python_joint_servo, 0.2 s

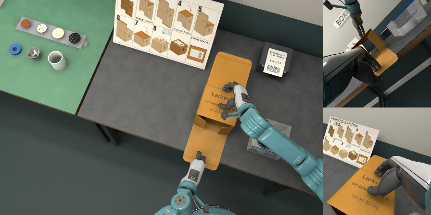R joints 40 13 -42 96 -2 -77 83, 591 -75 975, 32 37 -87, 85 -51 10, 46, tips 15 16 124, 21 77 125, 5 77 126. L joints 19 37 -67 110 -28 -37 66, 393 55 828, 37 -23 -90, -77 47 -44, 26, tips 15 -26 125, 21 -67 126, 4 -67 125. Torso joints 369. Base. Camera 226 233 2102, 31 -6 -95, -21 -98 0
right.servo_j([0.706, 0.218, -0.735, 1.673, -0.027, -1.351, 1.450])
right.gripper.move(0.046)
right.move_thumb(0.015, 0.016, 0.124)
right.move_index(0.021, 0.077, 0.125)
right.move_middle(0.005, 0.077, 0.126)
left.servo_j([0.330, 0.651, -1.171, 1.928, -0.491, -0.645, 1.158])
left.gripper.move(0.026)
left.move_thumb(0.015, -0.026, 0.125)
left.move_index(0.021, -0.067, 0.126)
left.move_middle(0.004, -0.067, 0.125)
torso.move(0.369)
base.move(0.000, 0.000, 0.000)

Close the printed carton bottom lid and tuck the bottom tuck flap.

right.servo_j([0.700, 0.217, -0.743, 1.662, -0.038, -1.341, 1.453])
right.gripper.move(0.051)
right.move_thumb(0.010, 0.012, 0.124)
right.move_index(0.021, 0.078, 0.125)
left.servo_j([0.392, 0.637, -1.202, 1.917, -0.393, -0.686, 1.107])
left.move_thumb(0.015, -0.026, 0.124)
